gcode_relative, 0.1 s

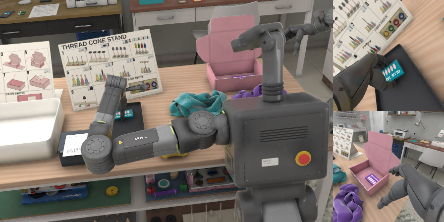R 610 -243 175, -15 56 -81, 89 43 14, 96, tips 15 -12 123, 21 104 125, 4 107 125, -13 107 122, -28 104 102. L 447 492 19, -1 6 -100, -100 -6 0, 49, tips 15 -17 124, 21 -82 125, 4 -82 125, -13 -81 121, -27 -81 109. Base. Camera -812 390 856, 83 -5 -56, -10 -99 -5

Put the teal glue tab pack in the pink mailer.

T2 G91 G1 X0.1 Y-0.3 Z0.9 A0.0 B0.0 C0.0 S34.0
